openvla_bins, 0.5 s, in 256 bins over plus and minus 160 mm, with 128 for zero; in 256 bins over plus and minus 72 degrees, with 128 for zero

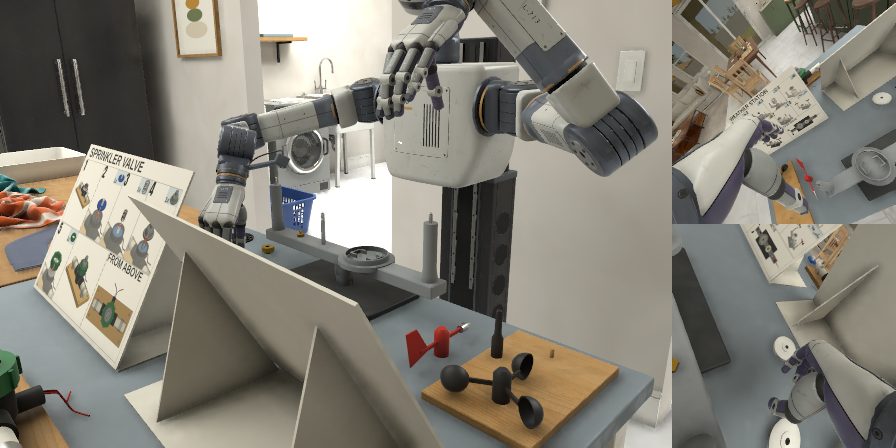R -202 60 1092, 5 92 38, -25 38 -89, 26, tips 15 18 124, 15 75 125, 6 44 74, -10 41 66, -21 39 60. L 111 -171 794, 3 96 29, 74 -21 63, 96, tips 15 12 123, 21 -106 124, 4 -106 125, -13 -107 122, -28 -104 102. Camera 417, -3 -96 -29

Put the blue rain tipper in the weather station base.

71 131 109 120 125 129 69 128 128 128 128 128 128 128 128 128 128 128 128 128 128 128 128 128 128 128 128 128 255 128 128 128 128 128 128 128 128 128 128 128 128 128 128 128
